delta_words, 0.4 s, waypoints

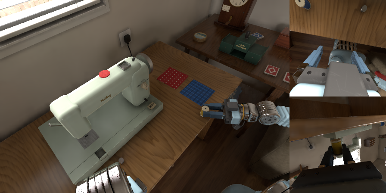R 230 578 387, -97 15 19, -20 0 -98, 30. L -74 501 39, 0 100 0, 70 0 71, 94. Camera 632, -4 77 63, 100 6 0

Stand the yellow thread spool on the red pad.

R left 114 up 108 near 14 cw 5 close 6 L right 0 tipaway 0
